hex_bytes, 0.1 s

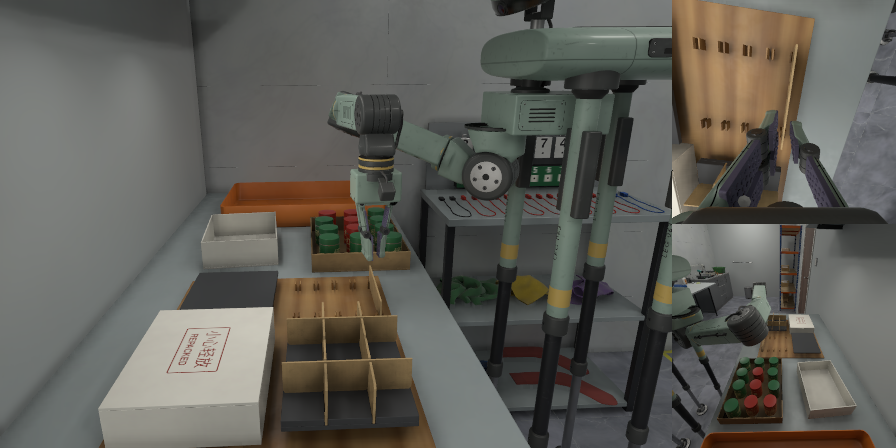R 69 313 850, -1 100 0, 98 1 18, 13. Base. Camera 440, 0 30 95, 100 1 0

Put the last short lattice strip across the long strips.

82B81585D7E9806854E43800800800
